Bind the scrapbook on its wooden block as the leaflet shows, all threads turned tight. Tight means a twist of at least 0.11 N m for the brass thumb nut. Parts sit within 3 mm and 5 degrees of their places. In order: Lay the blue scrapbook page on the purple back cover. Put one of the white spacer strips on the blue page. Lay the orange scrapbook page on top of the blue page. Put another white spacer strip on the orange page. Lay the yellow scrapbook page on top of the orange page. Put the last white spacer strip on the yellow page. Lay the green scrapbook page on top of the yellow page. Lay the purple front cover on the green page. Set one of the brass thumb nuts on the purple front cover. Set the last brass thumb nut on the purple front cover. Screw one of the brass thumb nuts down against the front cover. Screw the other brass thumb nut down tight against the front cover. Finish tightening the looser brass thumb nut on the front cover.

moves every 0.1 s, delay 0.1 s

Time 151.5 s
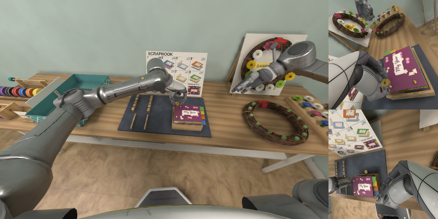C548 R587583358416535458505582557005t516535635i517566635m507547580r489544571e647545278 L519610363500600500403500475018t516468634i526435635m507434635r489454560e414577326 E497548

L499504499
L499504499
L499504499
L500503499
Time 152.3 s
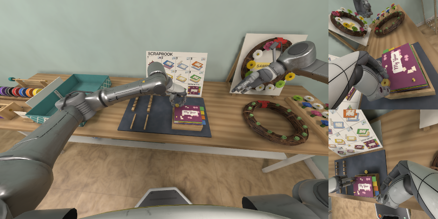C548 R587583358416535458505582557005t516535635i517566635m507547580r489544571e646545278 L519615363500600500403500475018t516468634i526435635m507434635r489454560e415579325 E497548

L499503499
L499502499
hold
hold
L499500499500506500500t502487496m499506497
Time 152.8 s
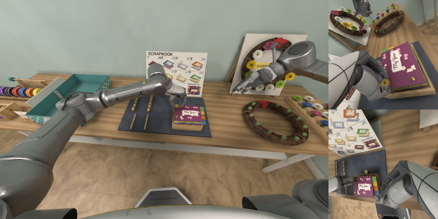C548 R587583358416535458505582557005t516535635i517566635m507547580r489544571e647545278 L519616363500600500403500475018t516468634i526435635m507434635r489454560e415580325 E497548

L498500498500514500500t502486496i499506498
L498501499500527500500t502486496
L498501499500539500500t501487496
L498500499499545500500t501487497
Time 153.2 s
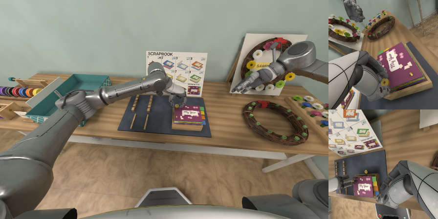C548 R587583358416535458505582557005t516535635i517566635m507547580r489544571e647545278 L519616363499600501400500496017t516467634i526435635m506433635r489454560e416577326 E497548

L499500499499547500500t501488497i498507498
L499500499500547500500
L499500499500547500500
L499500499500547501500t501488496
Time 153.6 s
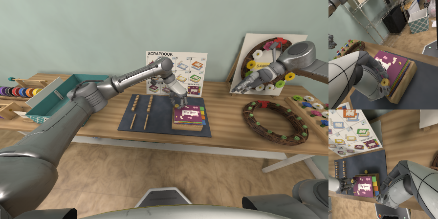C548 R587583358416535458505582557005t516535635i517566635m507547580r489544571e646545278 L518616363500600501420500560017t516467634i526434635m506433634r489454560e429571330 E497548

L499500499500544501500t501488496e554475505
L499500499499527501500t501488497
L499500499500510501500t501487497m501506499
Lt501487497
